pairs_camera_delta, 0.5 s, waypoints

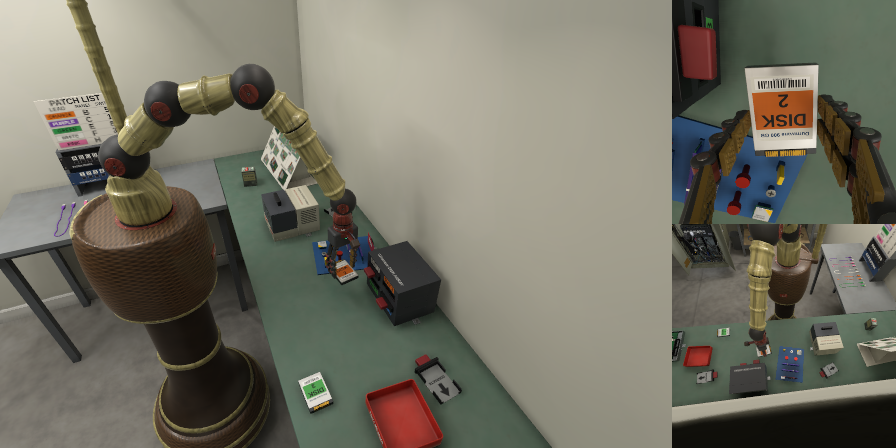R 23 151 1308, 0 79 61, -86 31 -40, 69. Base. Camera 1036, -2 -80 -60

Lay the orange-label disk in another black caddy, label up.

position x=-3 y=-140 z=+138 rotation rx=-0.7 ry=-3.4 rz=-2.8 grip=-12 | base forward=+0 left=+0 turn_left=+0.0
